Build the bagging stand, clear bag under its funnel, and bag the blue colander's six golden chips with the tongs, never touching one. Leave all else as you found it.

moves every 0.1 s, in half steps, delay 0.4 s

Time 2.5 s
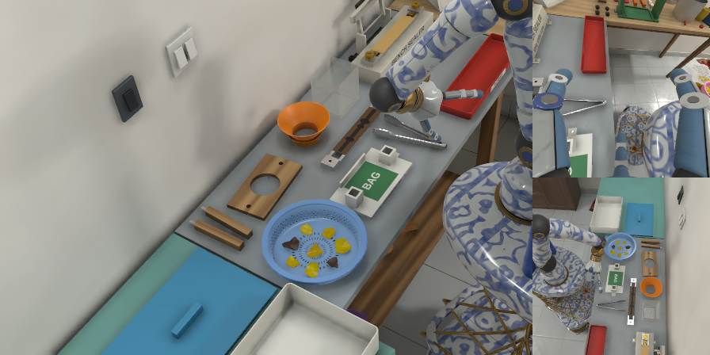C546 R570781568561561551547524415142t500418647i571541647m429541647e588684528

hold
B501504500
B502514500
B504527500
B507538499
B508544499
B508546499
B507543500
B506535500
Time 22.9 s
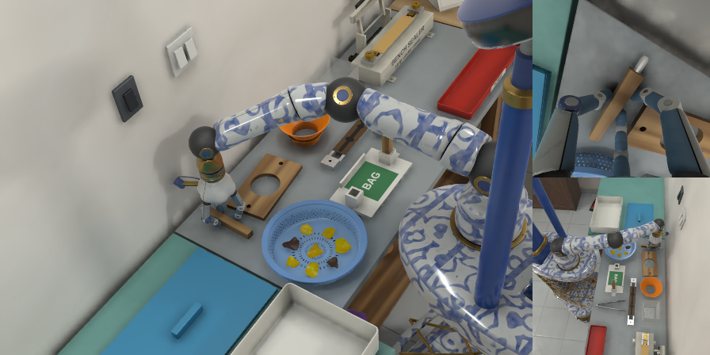C546 R432828537500600500563500578028t500478647i519511647m480512647e511747540

Rt500502499i498498499m502498499
Rt500508497i491494496m507495496
Rt500513495i486491493m512492493
R500492500t500514494i486491492m514491491
R500474500t500514494i491492495m511490493
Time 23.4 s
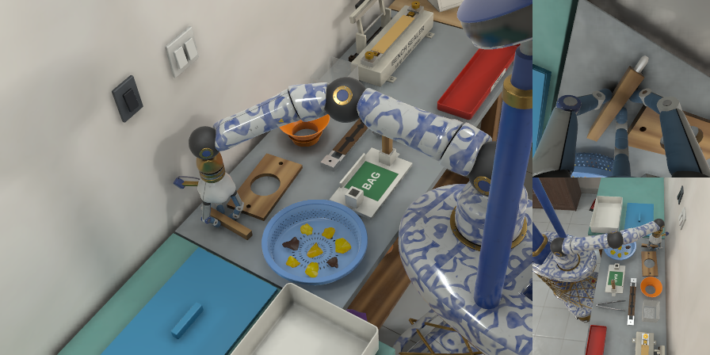C546 R432828537500600500563500578025t500476647i518511647m485509647e511747540

R500450500t500513495i492492495m509491494
R500426500499500499500
R500410500
R501404499
R503412500500500500500
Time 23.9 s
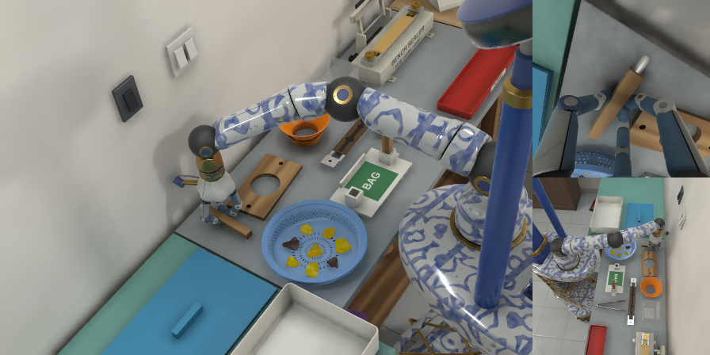C546 R432825537500600500563500578014t500477646i508508643m493508643e512744539

R500432500
R500456500
R500478500
hold
hold
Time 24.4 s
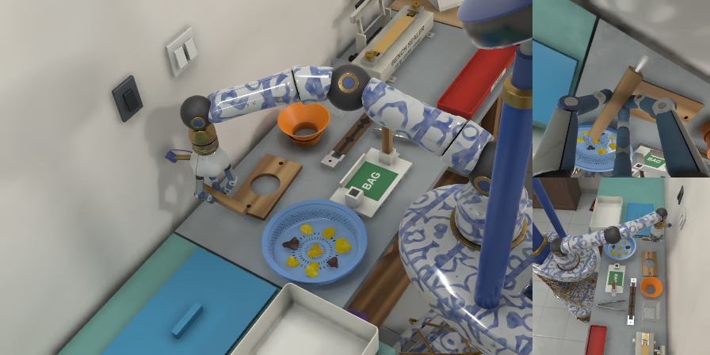C546 R432802537500600500563500578013t500477646i507508643m494508643e513735537

hold
B501497500
B502489500
B503479500
B505469500
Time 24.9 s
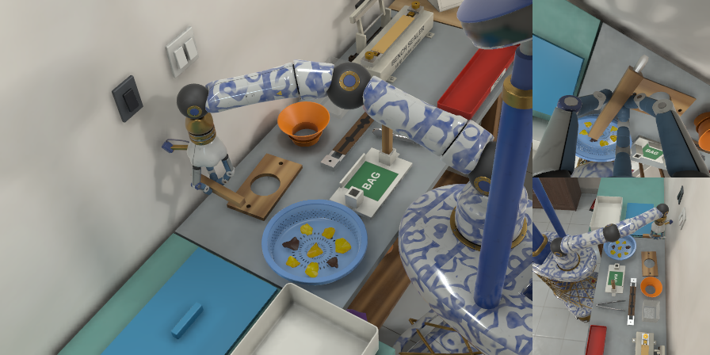C546 R432798537500600500563500578013t500477646i507508643m494508643e513735536

B507460500
B508451500
B509444500
B510439500
B510435501
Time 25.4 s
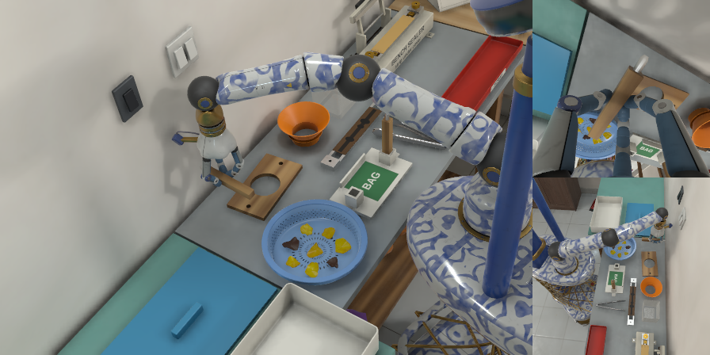C546 R440798546500600500563500578013t500477646i507508643m494508643e521735546

B511433501
B511431500
B511431500
Rt500514494i495492496m506490495 B511433500
B510438500
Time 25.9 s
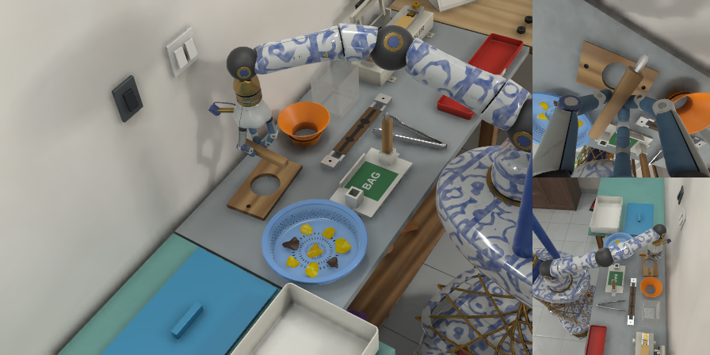C546 R462798570500600500563500578013t500477646i507508643m494508643e543735570

B509443500
B508449500
B508456500
B506465500
B504474500
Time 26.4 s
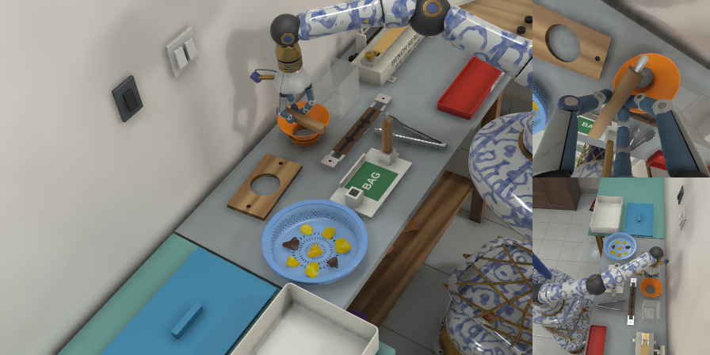C546 R485798597500600500563500578013t500477646i508508643m494508643e567735596

B502484500
hold
hold
hold
hold
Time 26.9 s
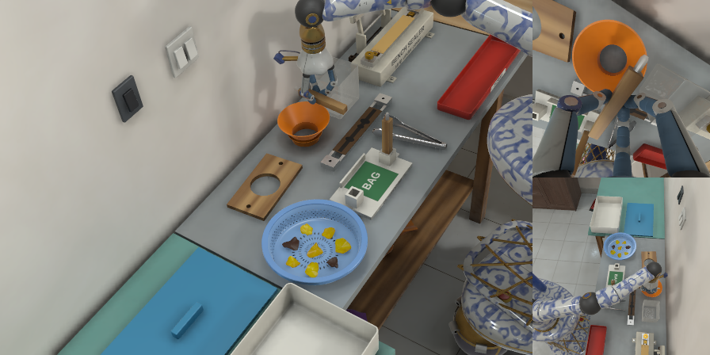C546 R497798610500600500563500578013t500477646i508508643m494508643e578735609

R501498499501500501500
R504492483505500509500
R510484464513500518500
R518476443521500529500
R523472427528498537500
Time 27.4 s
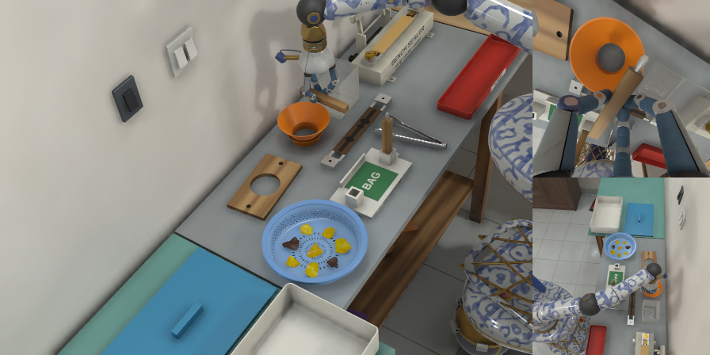C546 R497798610500600500563500578013t500477646i508508643m494508643e578734609

R526468416531498542500
R529470411532498544500
R531472409532498544500
R531472409534498542500
R529472411534500542500
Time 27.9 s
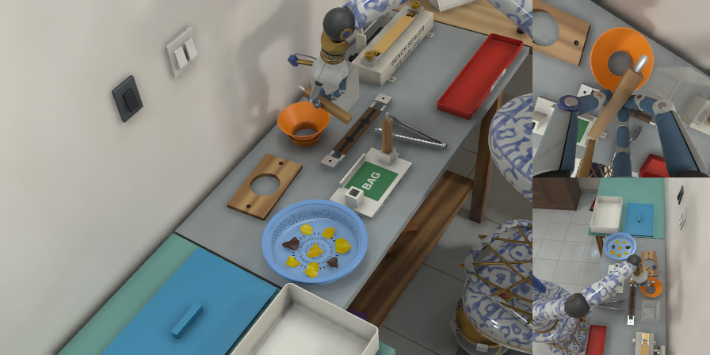C546 R500792595472594521562501578013t500477646i508508643m494508643e592712607

R526472413534500542500e496482422
R524472413535500544500
R522472415533500545500
R522472412535500547500
R522478415536500545500i495491496m505489495
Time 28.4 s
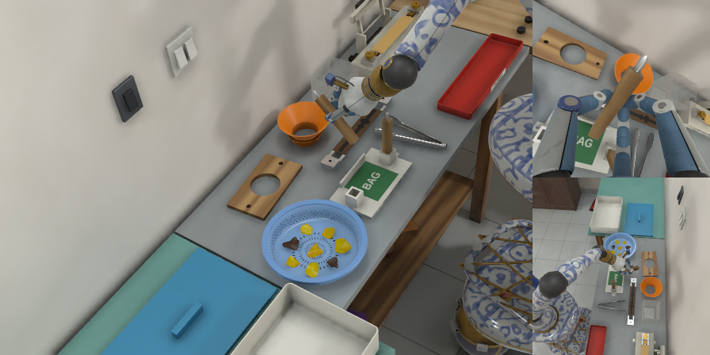C546 R507784572439565546560501580013t500477646i508508643m494508643e598697584

R522502417535502544500
R520532424532502541500e434588395
R514562447523502528500e451584399
R508576473514502515500i494493495m507492494e471570412
R506566492e487548436
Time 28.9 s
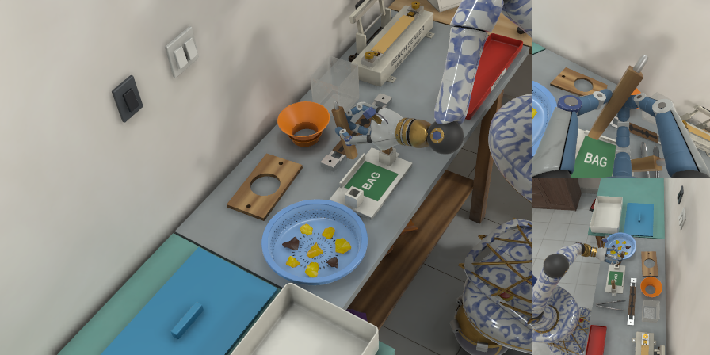C546 R512777549420518558559501581013t500477646i507508643m494508643e586706563

R501546499501500501500e496530457
R500528500e498518477
R500516500
R501508501
hold
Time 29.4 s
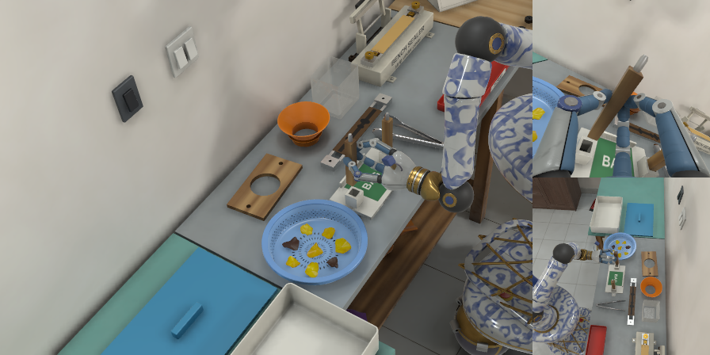C546 R514792541419499559559500581013t500477646i507508643m494508643e579722542

hold
hold
R501500501499496499500
R503502503497490497500
R503506503496490498500
R501508501497494500500
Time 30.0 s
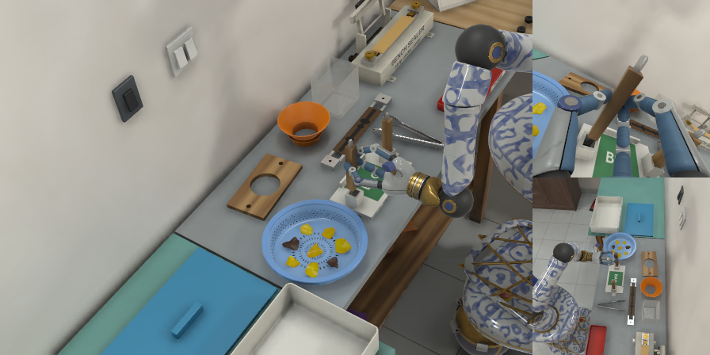C546 R514794541419500559559500581013t500477646i507508643m494508643e579723541

R501510499500496500500
R501510499
R501510501499498499500
R501512501
R500512500
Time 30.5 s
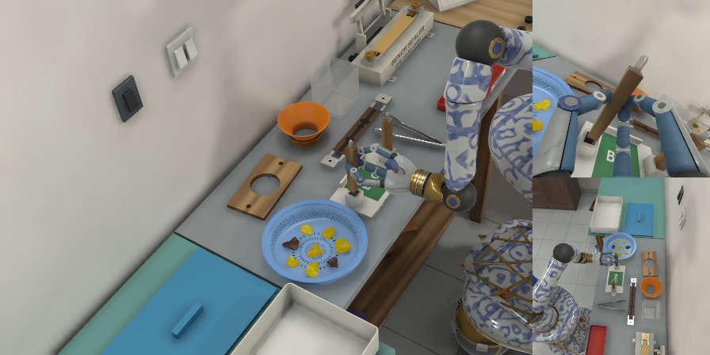C546 R514796542416502554554501584013t500477646i507508643m494508643e579722543

R500512500500498500500
R501510501
R501510501500498500500
R500510500
R500510500500498500500
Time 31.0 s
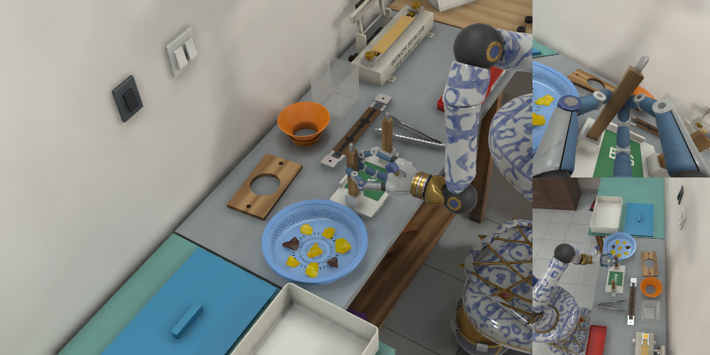C546 R514799541415503553553501585013t500477646i507508643m494508643e578724542

R501512501
R501512501
R500510500
R500510500
R500512500
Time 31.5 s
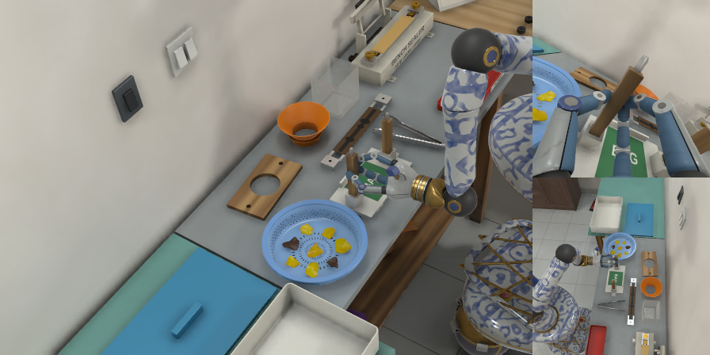C546 R515802542414503551551501586013t500477646i507508643m494508643e577726542

R500512500
R500510500
R501510501
R501510501
R500510500499500499500
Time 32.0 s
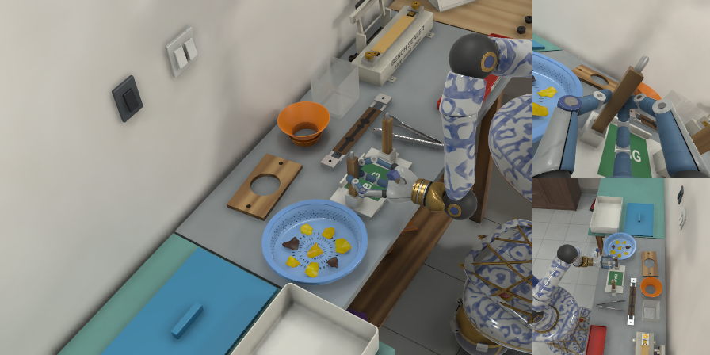C546 R515805541414503551551501586013t500477646i507508643m494508643e576729541

R500498500500500500500
hold
hold
hold
hold
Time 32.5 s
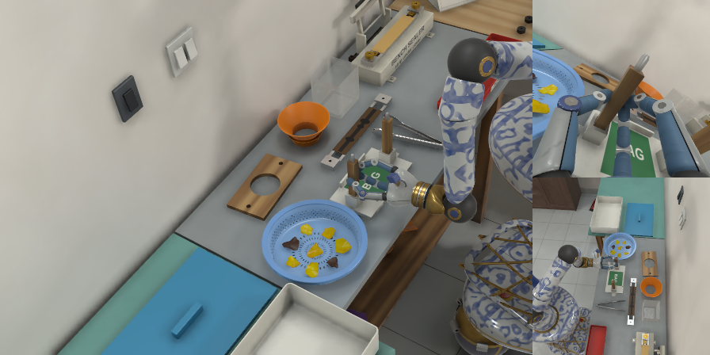C546 R515807541414502551551502586012t500477646i508508643m495508642e575730541

hold
R500500500499500499500t500510496i496495497m504494497
Rt500503499i499498499m501498499
Rt500499500i501500500m499500500
Rt500499500i501501500m499501500
Rt500498500i502501500m498501500
Rt500498500i502501500m498501500
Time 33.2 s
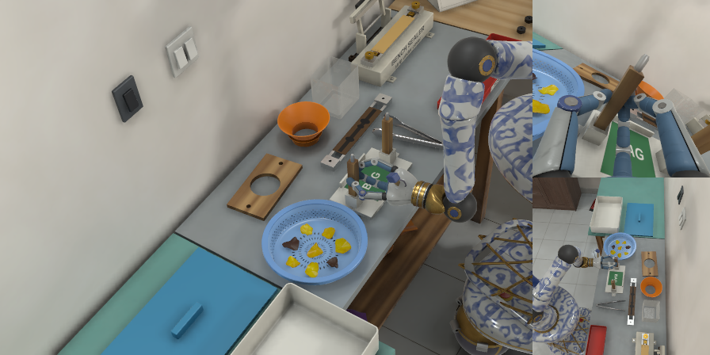C546 R515806541414503551551501586013t500477647i507508643m494508643e575730541

Rt500494499i509504501m490504501
Rt500492500i514506503m484506503
Rt500495500i514505503m484505503
Rt500499500i510503502
R503500500t500502500i506501501m494502501
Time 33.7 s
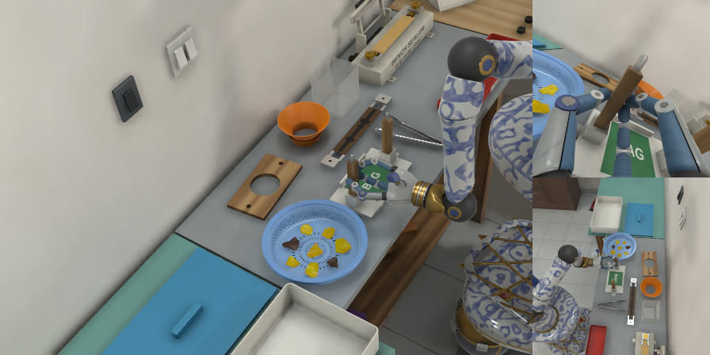C546 R515806541414503551551501586021t500472647i511510643m491510643e575730541

R513498493i503501501
R526496484
R538494479e517490471
R542492475i501500500m499500500e526486460
R536492477e526488463
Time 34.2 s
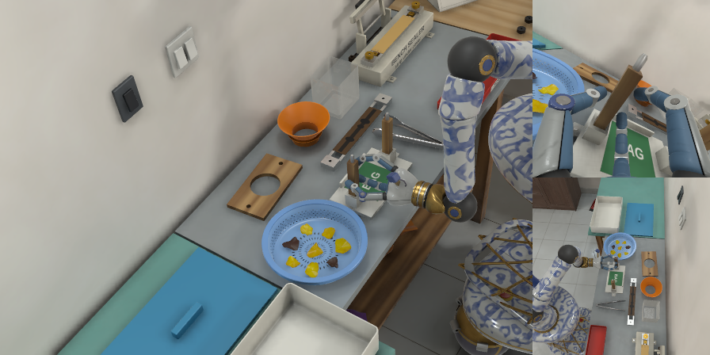C546 R516806541414503551551501586044t500469647i526515646m475515646e576730541

R528496486e520492474
hold
hold
R500500500
hold
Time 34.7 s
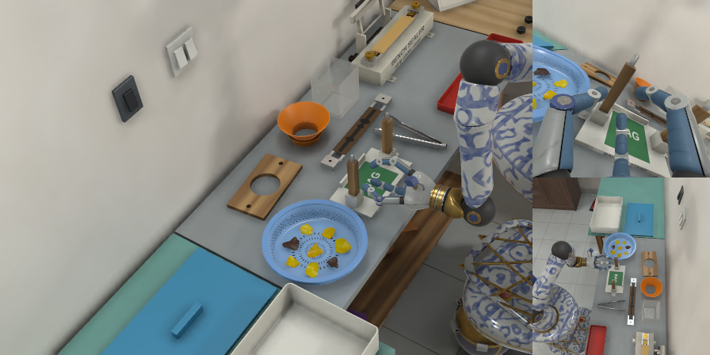C546 R525805535414503551551501586045t500469647i527515646m474516646e581727533

hold
R501496499
R510478493t500501500i499499500m501499500
R520456487t500506498i493496498m506496498
R531430477t500501500i499500500m500499500
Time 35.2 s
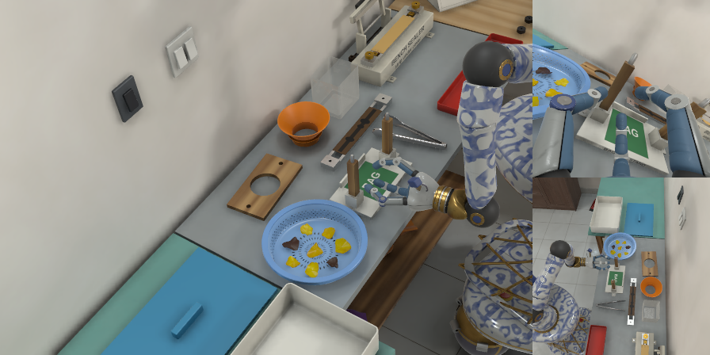C546 R525805535414503551551501586045t500469647i527515646m474516646e581727532

R541410471t500505498i494497498m506496498e564422493
R547398468t500499501i501501501m499501501e578414496
R549394471t500503499i496498499m504498499
R544396495497502494500t500498501i502501501m498501501
R537404528493502490500i502501501m498501501
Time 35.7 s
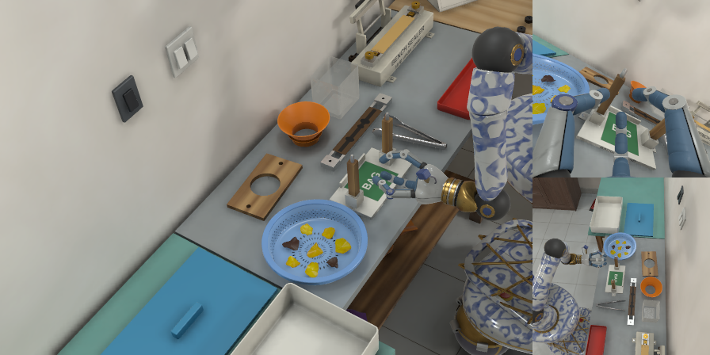C546 R531791531414503551551501586038t500473646i523514646m476513645e590715532

R521436570491504487500
R503470603489504483500
R492494619488504481500
R490500623487504480500
R489504621487504480500
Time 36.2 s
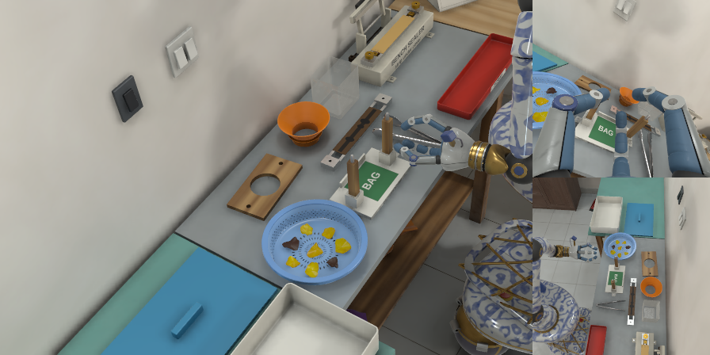C546 R542767534415511551552502586039t500472646i524514646m476514646e610693545

R489504621487504480500
R489504621485504481500
R489504621485504481500
R488504620488504481500
R488504620488504481500
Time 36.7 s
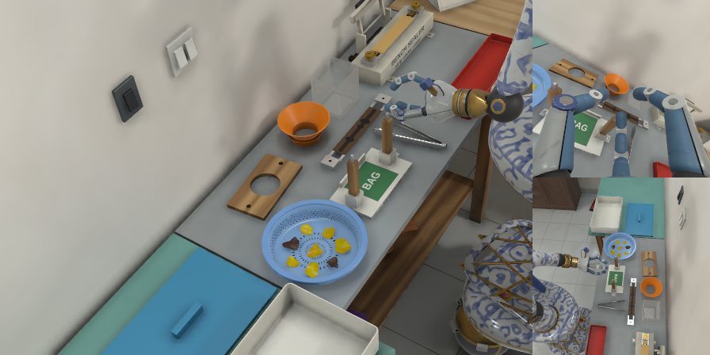C546 R539768567420532551555502584040t500472646i524514647m476514646e629682563

R488504620487504480500
R488502623487504480500
R486504621488504481500
R484508618488504481500
R477518616488504484500
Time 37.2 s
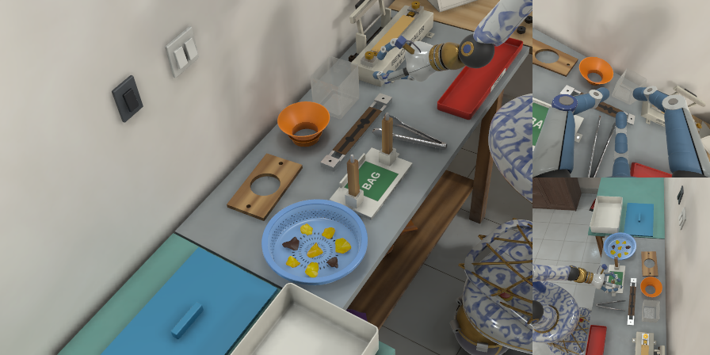C546 R537770599430552549558501581040t500472646i524514647m476514646e639680570

R467530612491502487500
R455548596493502490500
R444562578496502493500
R441568560
R443566544
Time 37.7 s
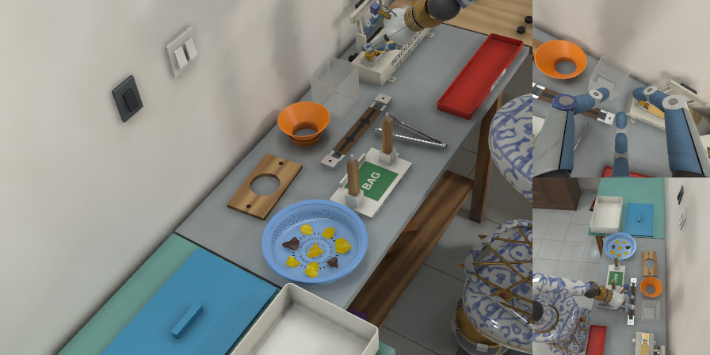C546 R531774631441567545561501579040t500472646i524514647m476514646e628683577

R455550528
R470534517
R480518508
R487510504
hold
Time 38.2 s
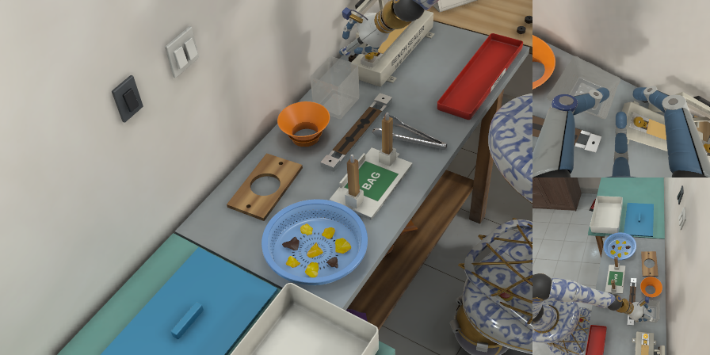C546 R518791647444570544562500578040t500472646i524514647m476514646e607693590

R497500500
hold
hold
R500518500500498500500
R500536500500496500500
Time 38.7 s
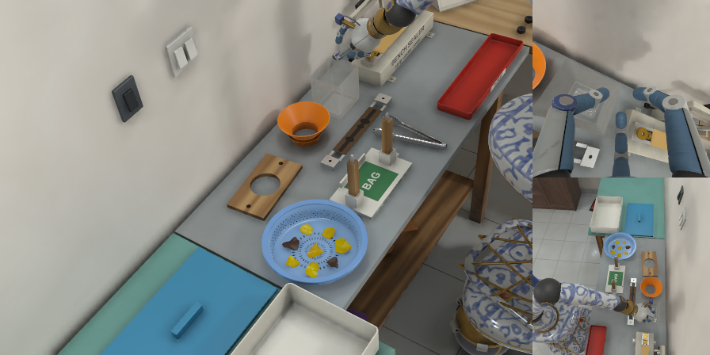C546 R515794648444570544562500578040t500472646i524514647m476514646e604695594

R500548503
R500548500
R500542500
R500532500
R500518500
R500506500
